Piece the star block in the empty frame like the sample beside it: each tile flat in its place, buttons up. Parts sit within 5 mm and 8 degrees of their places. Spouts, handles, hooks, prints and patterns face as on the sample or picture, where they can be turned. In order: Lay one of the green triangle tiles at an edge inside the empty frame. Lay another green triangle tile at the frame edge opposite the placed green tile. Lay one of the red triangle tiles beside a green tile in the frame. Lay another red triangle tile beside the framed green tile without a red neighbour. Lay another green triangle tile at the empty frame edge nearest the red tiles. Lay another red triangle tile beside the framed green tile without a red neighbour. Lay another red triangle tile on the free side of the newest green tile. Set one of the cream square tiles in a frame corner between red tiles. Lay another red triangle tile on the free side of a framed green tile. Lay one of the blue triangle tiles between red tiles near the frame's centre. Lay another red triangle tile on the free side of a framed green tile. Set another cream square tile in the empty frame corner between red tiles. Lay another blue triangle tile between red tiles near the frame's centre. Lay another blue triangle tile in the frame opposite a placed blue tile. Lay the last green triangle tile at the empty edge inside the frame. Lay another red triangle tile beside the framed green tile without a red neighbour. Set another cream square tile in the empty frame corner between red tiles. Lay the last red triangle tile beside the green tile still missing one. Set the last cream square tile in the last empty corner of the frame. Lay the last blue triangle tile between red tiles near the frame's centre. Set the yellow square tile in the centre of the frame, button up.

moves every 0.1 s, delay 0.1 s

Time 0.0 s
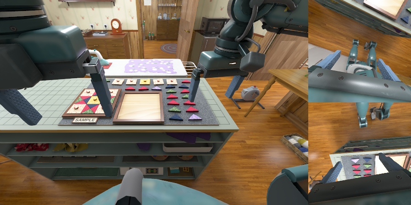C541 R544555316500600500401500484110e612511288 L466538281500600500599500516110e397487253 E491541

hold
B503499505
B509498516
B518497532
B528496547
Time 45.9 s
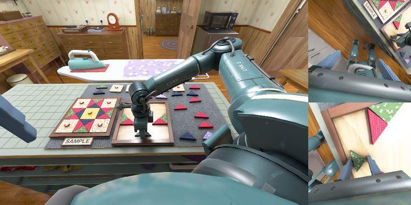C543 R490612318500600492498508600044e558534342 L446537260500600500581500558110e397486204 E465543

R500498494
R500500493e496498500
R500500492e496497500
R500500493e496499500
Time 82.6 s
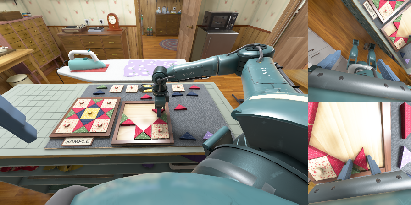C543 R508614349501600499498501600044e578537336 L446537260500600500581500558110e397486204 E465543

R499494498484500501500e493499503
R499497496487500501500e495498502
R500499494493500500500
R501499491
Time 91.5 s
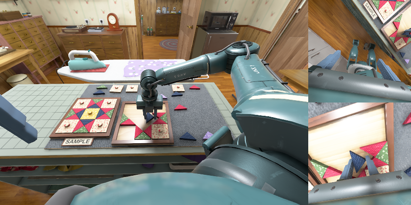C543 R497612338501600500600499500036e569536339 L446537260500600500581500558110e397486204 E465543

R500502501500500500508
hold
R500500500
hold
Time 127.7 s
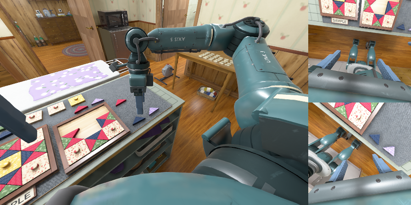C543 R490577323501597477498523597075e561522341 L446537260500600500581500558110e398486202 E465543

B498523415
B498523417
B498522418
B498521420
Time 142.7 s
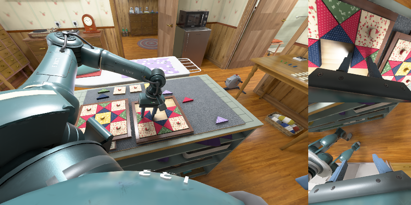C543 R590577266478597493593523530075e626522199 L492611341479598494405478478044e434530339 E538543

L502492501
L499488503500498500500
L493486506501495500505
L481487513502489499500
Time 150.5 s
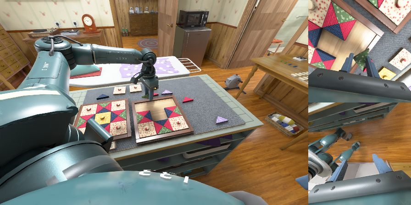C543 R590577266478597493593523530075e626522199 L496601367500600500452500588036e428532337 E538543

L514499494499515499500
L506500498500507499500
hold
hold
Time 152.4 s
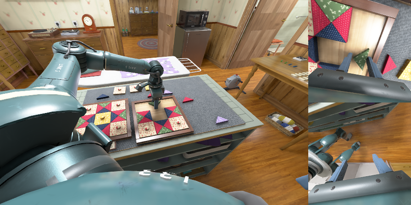C543 R590577266478597493593523530075e626522199 L502613363500600499477501597044e434536340 E538543

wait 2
L500497501508500502500
L500494501514500504500
L500495503511500503500
L499498506
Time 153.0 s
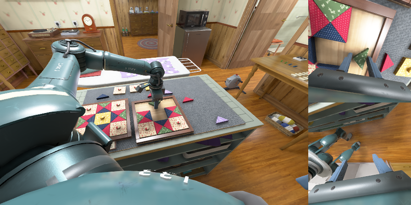C543 R590577266478597493593523530075e626522199 L502612364497599510478490597044e434535340 E538543

L498500507501500500500
L498500507
L498500506
L499500506
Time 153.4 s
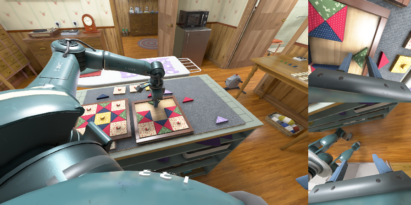C543 R590577266478597493593523530075e626522199 L501611366496599514478486596044e434535340 E538543

L499500504
L499500503
hold
hold
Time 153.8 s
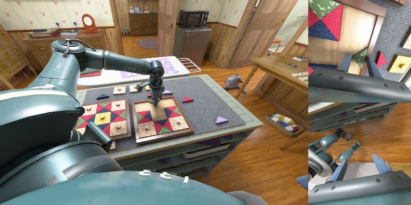C543 R590577266478597493593523530075e626522199 L501611368496599514478486596044e434535340 E538543

hold
L501497498
L501492498
L500487501499499500500
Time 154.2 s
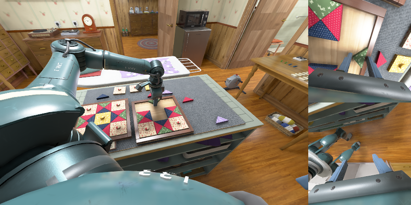C543 R590577266478597493593523530075e626522199 L501610368496599514478486596044e434535340 E538543

L499485507498499499505e499492499
L498486518497498499500
L496490529495496498500
L495497536493494498500
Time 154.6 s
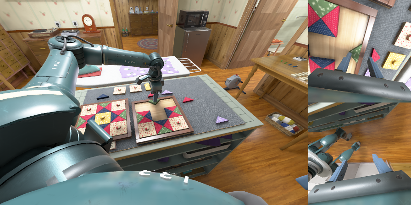C543 R590577266478597493593523530075e626522199 L500604373497599510475489596049e434533340 E538543

L494503538493494498500
L496507532495495499500
L497509523496497499500
L498508512498498499500
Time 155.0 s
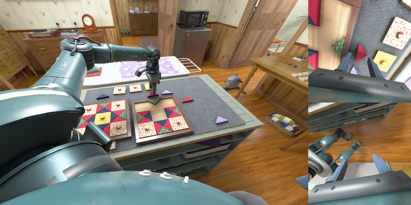C543 R590577266478597493593523530075e626522199 L498607388500600500467500594049e442535342 E538543

L499506504
hold
hold
hold
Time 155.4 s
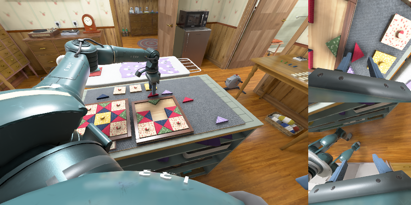C543 R590577266478597493593523530075e626522199 L498608389500600499466501594049e442536342 E538543

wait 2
L500504499
L500508499
L500512498
L500513498
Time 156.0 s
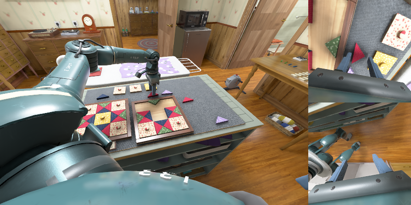C543 R590577266478597493593523530075e626522199 L498610389500600499466501594049e442537342 E538543

L500512499500501500500
L500508500
hold
L500501500
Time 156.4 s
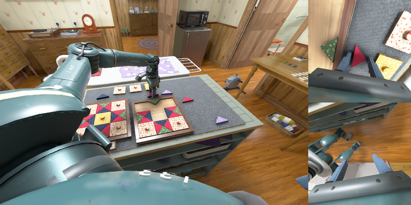C543 R590577266478597493593523530075e626522199 L498614389500600499467501594049e443538342 E538543

L500500500500500500484
hold
hold
hold
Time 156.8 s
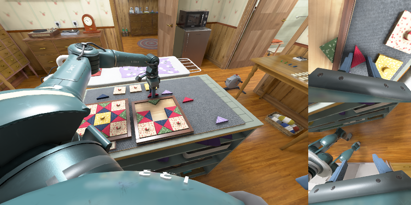C543 R590577266478597493593523530075e626522199 L498615389500600499467501594037e443538342 E538543

hold
L500500500500500500496
hold
hold
L500494500
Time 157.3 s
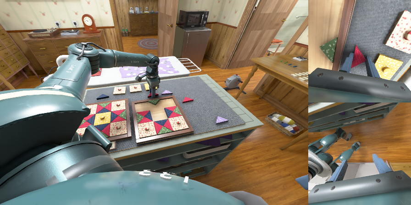C543 R590577266478597493593523530075e626522199 L498615389500600499467501594036e443538342 E538543

L500486500
L501478499500499500500
L501475498500496500500
L503477494500490500500
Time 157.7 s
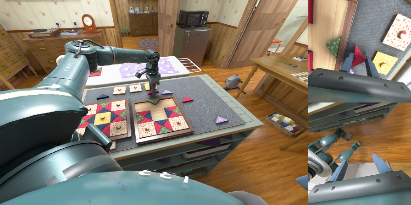C543 R590577266478597493593523530075e626522199 L498608388500600500466500594036e442537342 E538543

L507482490500482500500
L511490485500472500500e501492500
L513497481499465500500e502493500
L515500478499461500500
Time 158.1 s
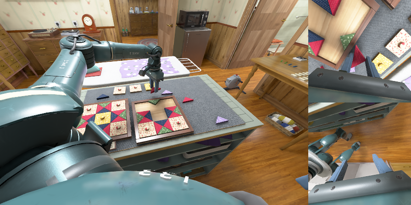C543 R590577266478597493593523530075e626522199 L501602383500600500438500579036e441533342 E538543

L515501477500459500500
L515500477500458500500
L515501477500458500500
L515503479500460500500
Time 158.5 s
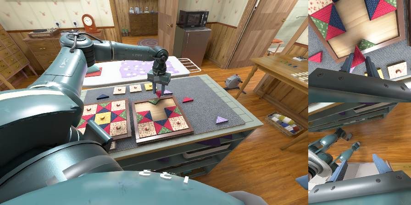C543 R590577266478597493593523530075e626522199 L508602374500600499405500530036e442532342 E538543

L514506481500464500500
L510510485500472500500e506498501
L506512489500480500500
L504510494500489500500
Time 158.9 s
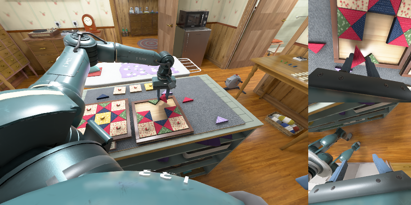C543 R590577266478597493593523530075e626522199 L513605366500600500401500484036e444531342 E538543

L501508498
hold
L500501501
hold
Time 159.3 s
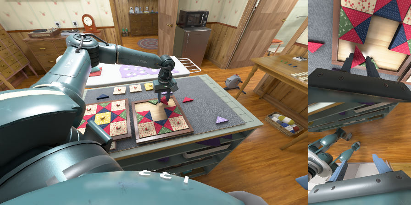C543 R590577266478597493593523530075e626522199 L513607366500600499403500477036e445532343 E538543

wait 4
L500504500
L500508500
L500511500
L500511500
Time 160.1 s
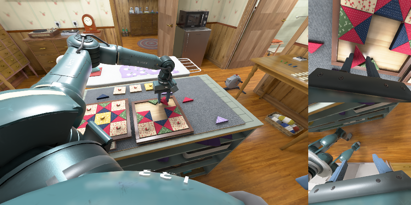C543 R590577266478597493593523530075e626522199 L514609366500600499403500478036e446533343 E538543

L500509500
L500506500500500500510
L500503500500500500508
hold
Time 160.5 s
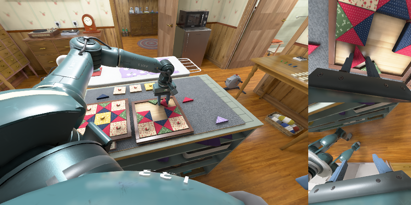C543 R590577266478597493593523530075e626522199 L514613366500600499403500478038e446534343 E538543

hold
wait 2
L500497500498499507500
L499494500496499514500
L499494499496500515500
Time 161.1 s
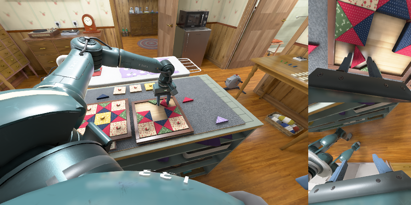C543 R591577266478597493593523530075e626522199 L513613366496600498403496477044e448534343 E538543

L497496498497500512500
L494498498499500507500
L492500498500500503500
L490500498
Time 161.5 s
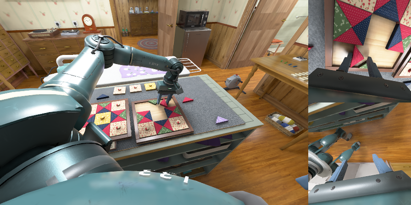C543 R590577266478597493593523530075e626522199 L512611365479598494405478478044e457533344 E538543

L490500498
L491500498
L493500498
L495500499
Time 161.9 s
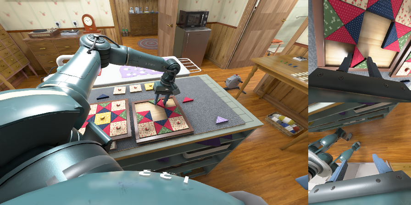C543 R590577266478597493593523530075e626522199 L508611364478597494405478478044e452533344 E538543

L497500499
hold
hold
hold
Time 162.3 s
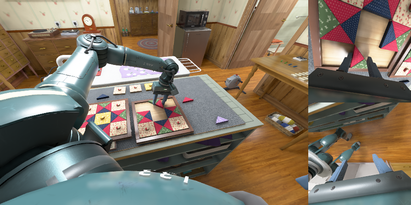C543 R590577266478597493593523530075e626522199 L507611364478597494405478478044e451533344 E538543

L501496501
L502492501
L500488503499503499500
L495486505499506499489
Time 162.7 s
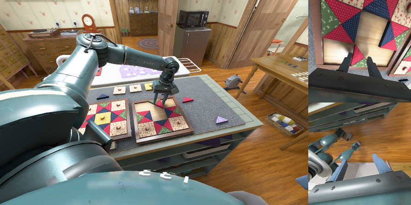C543 R590577266478597493593523530075e626522199 L507609364479597494405478478044e452532344 E538543

L486487513498514498500
L479490520496523496500
L472495529495532494500
L467499535495538493500
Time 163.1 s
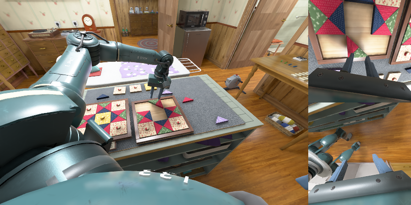C543 R590577266478597493593523530075e626522199 L501604370482598495402482504033e446531343 E538543

L465500538495542493500e479501495
L465500538496543493500e483502496
L466500538497544493500
L465501537498544494500
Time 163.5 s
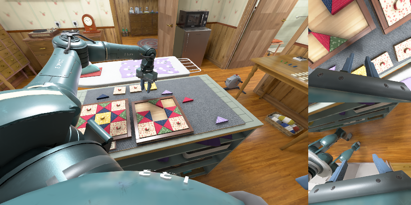C543 R590577266478597493593523530075e626522199 L486604386491599497420494560033e437532340 E538543

L467501536499541494500
L470501533500537495500
L478501525501530496500
L485502517501521497500
